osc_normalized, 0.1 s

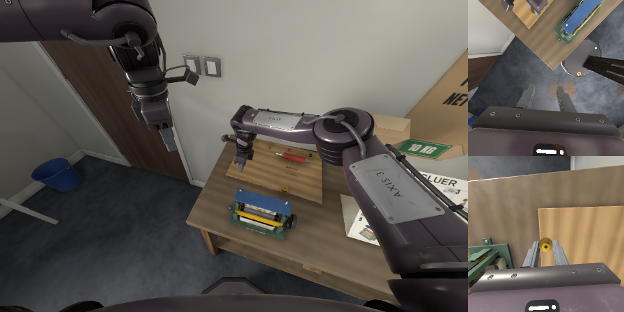R 607 -34 881, 2 6 -100, 95 -30 0, 26. L 452 168 1180, 0 0 -100, -94 -35 0, 44. Base. Camera 137 1 1450, 69 0 -73, 0 -100 0

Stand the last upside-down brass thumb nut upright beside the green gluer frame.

[-0.002, 0.000, 0.007, 0.000, 0.000, 0.000, 1.00, 0.000, 0.000, 0.000, 0.000, 0.000, 0.000, 0.20, 0.000, 0.000, 0.000]
